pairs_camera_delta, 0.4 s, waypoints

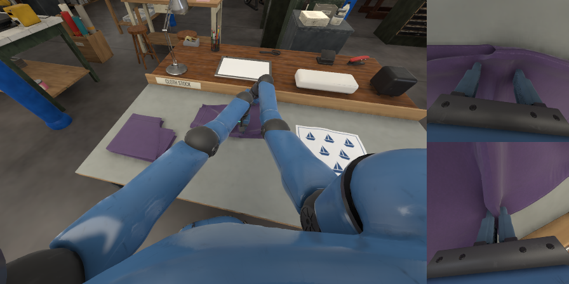R 184 -228 914, -36 33 87, -89 -39 -21, 10. L 136 -70 810, 2 50 87, -98 -18 12, 60. Base. Head -11 55. Camera 1461, 0 -57 -82

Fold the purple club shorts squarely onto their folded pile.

R: position x=-1 y=+2 z=+3 rotation rx=-0.1 ry=-0.1 rz=+0.0 grip=-4 | L: position x=-1 y=+3 z=+4 rotation rx=-0.4 ry=+0.3 rz=+0.2 grip=-12 | base forward=+0 left=+0 turn_left=+0.0
